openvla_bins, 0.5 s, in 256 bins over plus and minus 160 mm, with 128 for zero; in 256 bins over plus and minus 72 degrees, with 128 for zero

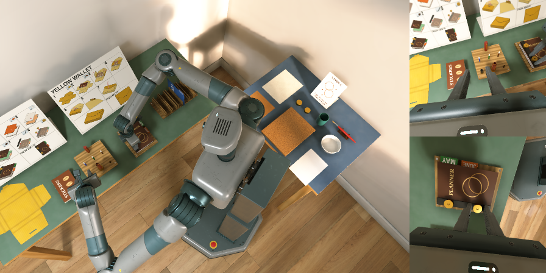R -373 43 1683, -3 39 92, 65 70 -28, 34. L -553 179 1473, -36 -21 91, 85 -48 23, 44. Base. Camera 1628, 3 -39 -92

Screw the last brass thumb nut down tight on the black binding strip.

128 128 128 128 128 128 1 128 128 128 128 128 128 88 128 128 128
